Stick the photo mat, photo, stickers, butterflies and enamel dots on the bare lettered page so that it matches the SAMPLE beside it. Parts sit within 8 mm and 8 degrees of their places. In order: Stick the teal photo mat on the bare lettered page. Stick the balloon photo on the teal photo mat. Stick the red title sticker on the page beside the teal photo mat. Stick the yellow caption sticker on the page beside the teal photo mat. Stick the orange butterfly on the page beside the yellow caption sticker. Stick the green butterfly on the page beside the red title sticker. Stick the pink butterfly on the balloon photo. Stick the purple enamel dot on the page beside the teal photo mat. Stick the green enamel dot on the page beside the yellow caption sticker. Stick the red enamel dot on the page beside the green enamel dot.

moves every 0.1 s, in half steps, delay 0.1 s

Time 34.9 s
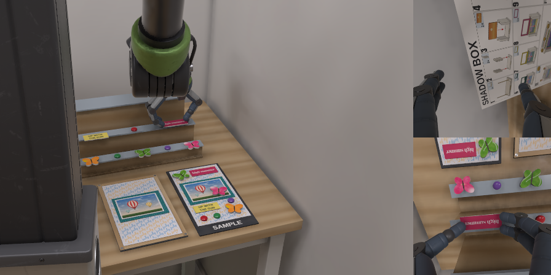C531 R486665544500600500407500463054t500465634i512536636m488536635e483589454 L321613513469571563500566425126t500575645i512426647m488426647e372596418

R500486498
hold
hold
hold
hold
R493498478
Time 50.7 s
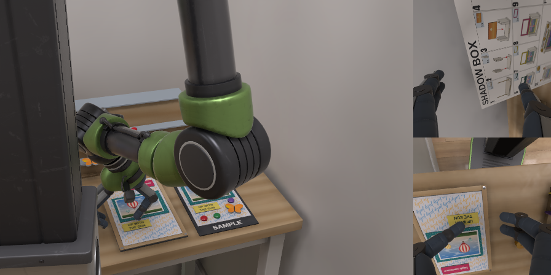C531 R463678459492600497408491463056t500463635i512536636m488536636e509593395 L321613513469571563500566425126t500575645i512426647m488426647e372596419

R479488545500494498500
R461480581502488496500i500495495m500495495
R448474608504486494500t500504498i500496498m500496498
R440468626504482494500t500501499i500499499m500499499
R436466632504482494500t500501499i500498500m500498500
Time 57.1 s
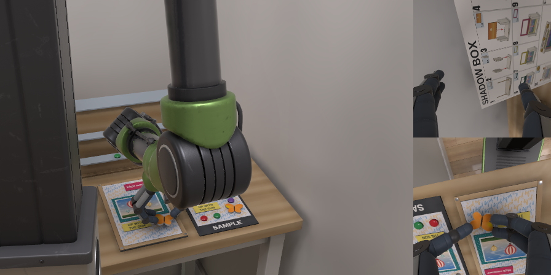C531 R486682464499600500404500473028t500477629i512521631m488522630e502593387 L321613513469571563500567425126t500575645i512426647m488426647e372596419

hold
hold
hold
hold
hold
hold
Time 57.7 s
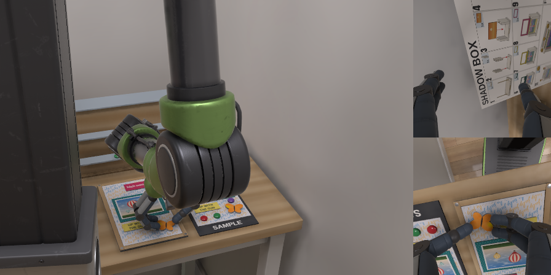C531 R486684464500600500404500473028t500477629i512521631m488522630e502592387 L321613513469571563500567425126t500575645i512426647m488426647e372596418

Rt500502499i500499500m500497499
R500498498t500500501i500499500m500499500
R500488498t500498500i500502500m500502500
R496480496t500497500i500503500m500503500
R478480487498502506500t500495500i500506500m500506500
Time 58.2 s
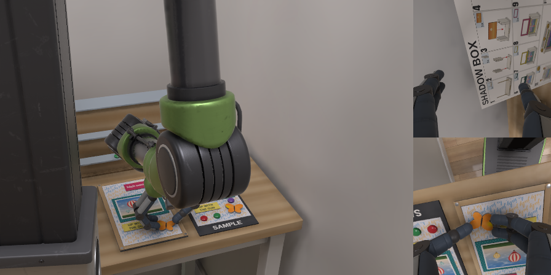C531 R486684464500600500404500473029t500476629i512522631m488522631e502592387 L321613513469571563500567425126t500575645i512426647m488426647e372596419

R457488475498502510500t500495500i500506500
R457500475498500510500m500504500
R471510483
R488516492498500504500
R496518498
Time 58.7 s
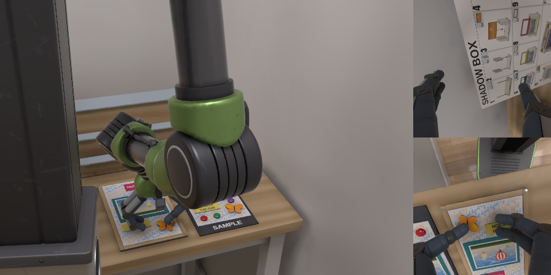C531 R480683460496600499404496474040t500471629i512528631m488528631e505592387 L321613513469571563500566425126t500575645i512426647m488426647e372596419

hold
R500510498
hold
Rt500499502
hold
Rt500499503
R498504498t500498503
R498484502500498502500
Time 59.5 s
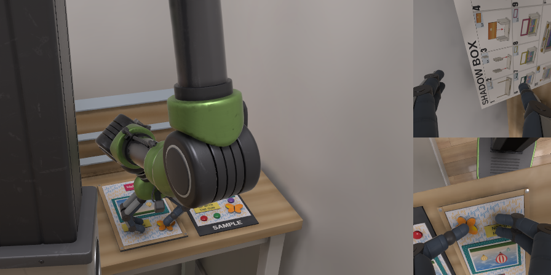C531 R480684460496600499404496474040t500471628i512528631m488528631e505592388 L321613513469571563500567425126t500575645i512426647m488426647e372596419

R496464512500496502500t500498503
R492454548500490502500
R487452588500484500500t500501500
R482458623502478498500t500501499
R479464643502476496500
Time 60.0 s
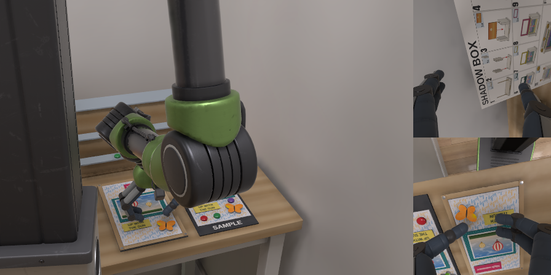C531 R479678466495600499405495470042t500469631i512528631m488528631e503593389 L321613513469571563500566425126t500575645i512426647m488426647e372596419

R479466649502474496500
R479466651502474496500t500500499
R479466649504474496500
R479468647504474496500
R479474639504476496500
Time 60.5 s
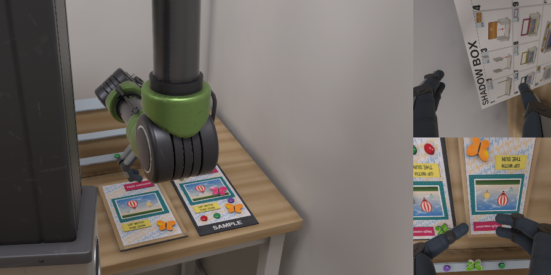C531 R475672494497600499411497455041t500470630i512528631m488528631e492597408 L321613513469571563500566425126t500575645i512426647m488426647e372596418

R480482627502478496500
R481500597
R486514564502490498500
R491516532502496500500
hold
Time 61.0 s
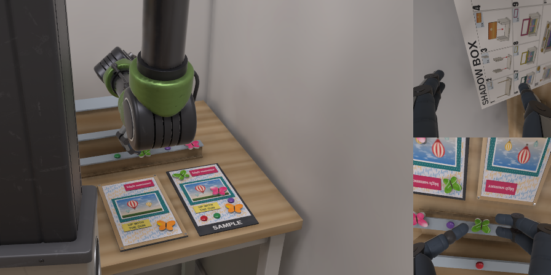C531 R471670517500600499417500444041t500470629i512528631m488528631e485597427 L321613513469571563500566425126t500575645i512426647m488426647e372596418

R498504502
hold
hold
hold
hold
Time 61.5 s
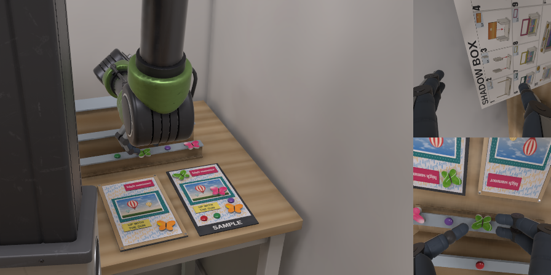C531 R470671518500600500418500443041t500470629i512528631m488528631e484597429 L321613513469571563500567425126t500575645i512426647m488426647e372596418

hold
R496508504
R492518508
R490524514
R492526512
R494520510
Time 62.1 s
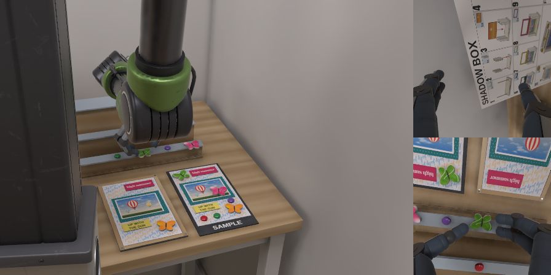C531 R469673520500600500418500443041t500470629i512528631m488528631e484596431 L321613513469571563500567425126t500575645i512426647m488426647e372596418

hold
hold
hold
hold
hold
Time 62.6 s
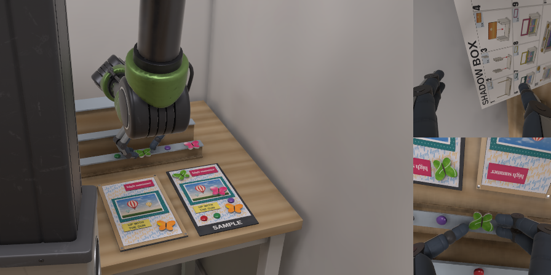C531 R468676521500600500418500443041t500470629i512528631m488528631e483596433 L321613513469571563500567425126t500575645i512426647m488426647e372596418

R502502498t500504501i500495500m500496500
Rt500512501i500488500m500488500
R502504496t500512500i500488500m500488500
Rt500506500i500489500m500488500
Rt500500498i500499498m500500498
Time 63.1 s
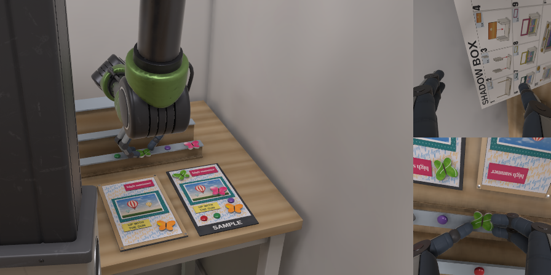C531 R468675521500600501418500443027t500478630i512522632m488522632e483596433 L321613513469571563500567425126t500575645i512426647m488426647e372596418

Rt500501497i500499497m500500497
hold
R504502496t500505499i500497499m500497499
R502494496
R502486496
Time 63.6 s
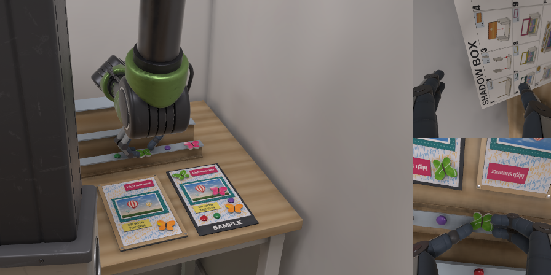C531 R468676521500600500418500443028t500477628i512522630m488522630e483596433 L321613513469571563500566425126t500575645i512426647m488426647e372596418

R502476496
R502468498
R502470498
R502478498
hold
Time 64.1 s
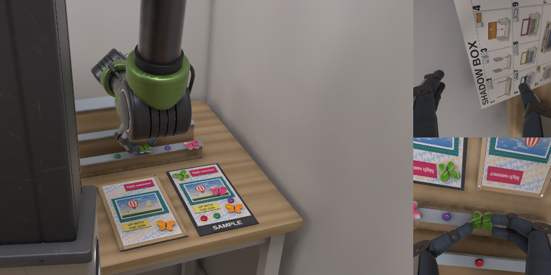C531 R468672521500600500418500443027t500477629i512522631m488522631e483596432 L321613513469571563500567425126t500575645i512426647m488426647e372596418

hold
R500496500
hold
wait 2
R491498478500494500500
R479500457500486500500
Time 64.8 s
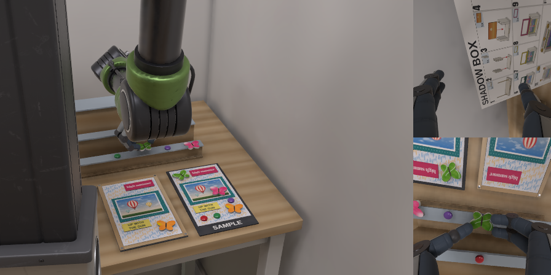C531 R468670521500600500418500443027t500477629i512522631m488522631e483596431 L321613513469571563500567425126t500575645i512426647m488426647e372596418

R461502423500474500500
R449506398500464500500
R440520384500458500500
R440536382500458500500
R449554398500464502500
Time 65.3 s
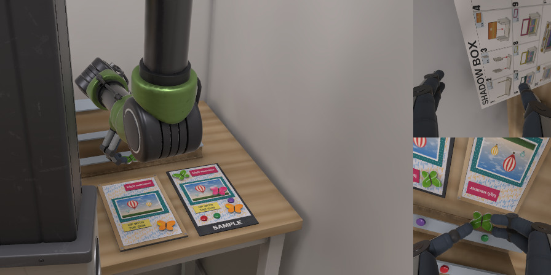C531 R460672505500600500430500428027t500477629i512522631m488522631e487598420 L321613513469571563500567425126t500575645i512426647m488426647e372596418

R461564419500472502500
R476562449500482502500
R489552472
R496532488t500505498i500496499
R500516496
